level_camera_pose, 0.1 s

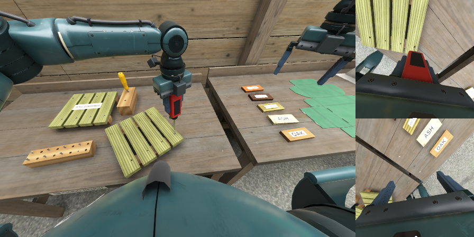R 392 187 364, -1 100 1, 84 1 -54, 110. L -16 286 323, -1 100 2, 81 0 58, 42. Base. Camera 503, 0 73 68, 100 0 0
R598547341499600501584501446110 L496571331499600502581500558042 B500500500

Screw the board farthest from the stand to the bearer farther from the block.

L496574331499600501582500558032
